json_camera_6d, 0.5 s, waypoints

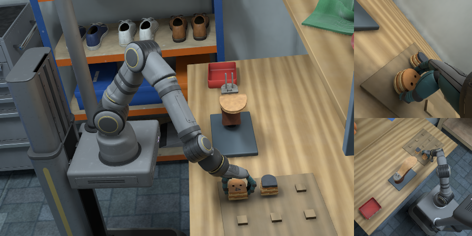R 182 215 1323, 11 80 59, 99 -10 -5, 51, tips 14 6 104, 18 69 105, 4 69 105. Base. Camera 1002, -10 -80 -58
{"arm": {"position": [0.182, 0.215, 1.323], "rotation": [-0.021, -0.593, 0.805, 0.993, -0.103, -0.050], "gripper": 0.051, "thumb": [0.014, 0.006, 0.104], "index": [0.018, 0.069, 0.105], "middle": [0.004, 0.069, 0.105]}, "base": [0.000, 0.000, 0.000]}

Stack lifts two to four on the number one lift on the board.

{"arm": {"position": [0.180, 0.205, 1.317], "rotation": [-0.022, -0.593, 0.805, 0.993, -0.103, -0.050], "gripper": 0.067, "thumb": [0.013, -0.002, 0.104], "index": [0.018, 0.080, 0.105], "middle": [0.003, 0.079, 0.105]}, "base": [0.000, 0.000, 0.000]}
